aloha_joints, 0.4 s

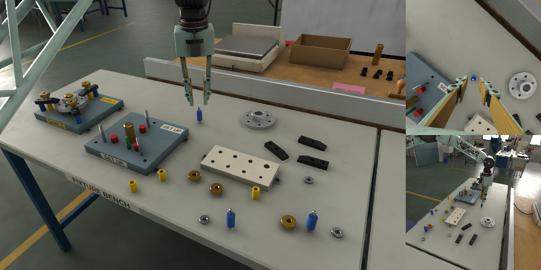R joints -15 62 53 0 65 -18, 1034 275 109, 0 0 -100, 54 -84 0, 36. Torso joints 159. Base. Camera 287 -204 579, 69 43 -58, 50 -86 -5
[-0.266, 1.083, 0.917, 0.004, 1.143, -0.306, 0.21, 0.159, 0.000, 0.000, 0.000]

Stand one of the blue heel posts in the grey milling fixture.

[-0.265, 1.091, 0.923, 0.003, 1.128, -0.307, 0.21, 0.159, 0.000, 0.000, 0.000]
